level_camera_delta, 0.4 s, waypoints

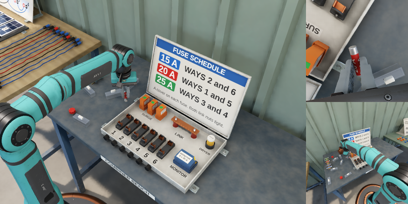R -141 961 1031, -1 100 0, -100 -1 -10, 12. Camera 1032, -1 70 71, 100 1 0

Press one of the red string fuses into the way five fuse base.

R590500351499559499488
